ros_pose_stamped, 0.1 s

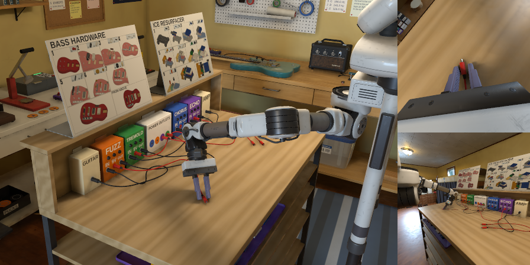R 603 349 866, -44 42 -79, 69 72 0, 21. Base. Camera 59 1397 1600, 44 -81 -39, -87 -49 3
pose: {position: {x: 0.6034, y: 0.3487, z: 0.8656}, orientation: {x: -0.352, y: -0.878, z: -0.121, w: 0.301}}
gripper: {position: 0.0210}
base: {forward: 0.0000, left: 0.0000, turn_left: 0.000}

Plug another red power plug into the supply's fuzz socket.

pose: {position: {x: 0.6028, y: 0.3484, z: 0.8646}, orientation: {x: -0.353, y: -0.878, z: -0.119, w: 0.302}}
gripper: {position: 0.0004}
base: {forward: -0.0001, left: 0.0000, turn_left: 0.000}
